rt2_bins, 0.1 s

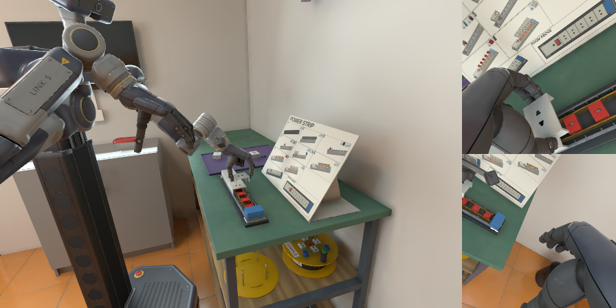R 322 -262 312, 0 0 -100, 98 17 0, 96, tips 15 -12 123, 21 106 124, 4 106 125, -13 107 122, -28 104 102. L 501 13 93, 1 0 -100, -95 -31 -1, 49, tips 15 -14 124, 23 -78 125, 6 -78 125, -10 -43 56, -22 -42 51. Base. Camera 484 -765 454, -2 95 -33, 100 0 -6

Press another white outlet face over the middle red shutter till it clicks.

0 128 128 128 128 128 128 0 128 128 128 128 128 128 128 128 128 128 128 128 128 128 128 128 123 120 127 128 124 162 128 128 128 128 128 128 128 128 128 128 128 128 128 128 128 128 128 128
